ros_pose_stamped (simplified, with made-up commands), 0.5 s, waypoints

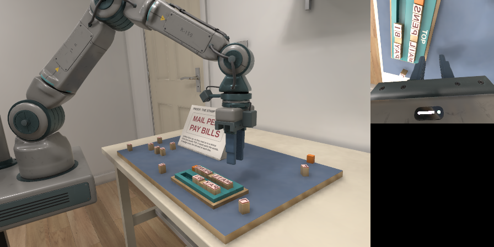R 464 -382 85, -7 -2 -100, 92 40 -7, 29. Base. Camera 109 -812 299, 46 86 -22, 87 -48 -7
pose: {position: {x: 0.4643, y: -0.3823, z: 0.0853}, orientation: {x: -0.549, y: -0.835, z: 0.028, w: 0.023}}
gripper: {position: 0.0288}
base: {forward: 0.0000, left: 0.0000, turn_left: 0.000}

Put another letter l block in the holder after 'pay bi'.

pose: {position: {x: 0.6142, y: -0.4457, z: 0.0795}, orientation: {x: -0.299, y: -0.949, z: 0.092, w: 0.029}}
base: {forward: 0.0001, left: 0.0000, turn_left: 0.000}
